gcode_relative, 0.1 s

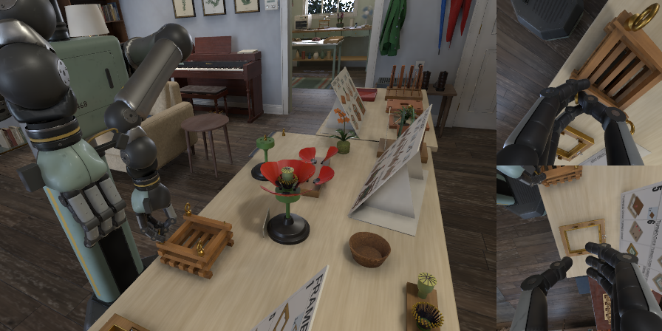R 526 -372 322, 0 0 -100, 99 -12 0, 20, tips 0 -20 145, 23 18 147, 0 18 146, -23 18 147. L 437 -169 113, -1 0 -100, 85 53 -1, 0, tips 0 4 144, 23 7 143, 0 -8 149, -23 6 144. Base. Camera 919 -588 607, -39 79 -48, 91 41 -7

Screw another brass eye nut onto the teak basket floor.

T1 G91 G1 X0.0 Y0.0 Z0.0 A0.0 B0.0 C0.0 S20.2
T2 G91 G1 X0.4 Y-0.8 Z-0.1 A0.2 B-0.2 C-12.2 S0.3
